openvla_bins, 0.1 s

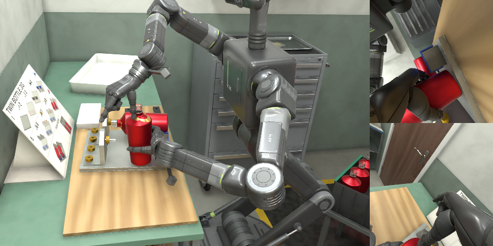R -209 -17 1166, -20 92 32, -73 8 -68, 72, tips 15 -12 123, 16 105 124, 6 44 74, -10 41 66, -22 39 59. L -160 72 1291, -86 0 51, -48 35 -81, 67, tips 15 0 124, 20 -83 126, 4 -83 125, -13 -83 121, -28 -88 109. Base. Camera 762, 5 -89 -46

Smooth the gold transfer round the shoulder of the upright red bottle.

128 128 128 128 128 128 190 128 128 128 128 128 128 128 128 128 128 128 128 128 128 128 128 128 128 128 128 128 140 128 128 128 128 128 128 128 128 128 128 128 128 128 128 128 128 128 128
